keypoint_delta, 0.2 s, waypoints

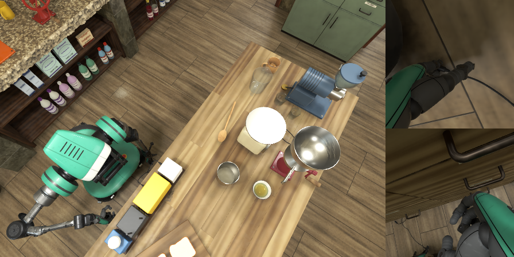R -489 1497 54, 34 59 73, 35 64 -69, 10, tips 17 29 106, 17 65 108, 7 44 74, -10 40 66, -21 39 59. L -331 2135 512, 68 64 -36, 64 -76 -15, 42, tips 76 -72 95, 25 -134 108, 4 -125 120, -13 -114 119, -32 -102 103. Base. Camera 2203, 1 93 37, 100 -1 0

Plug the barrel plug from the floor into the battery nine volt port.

R500500500500500500500500500 L500500500534459492466541508t453594519i497504500m500495491r501489491l502484488 B500500500
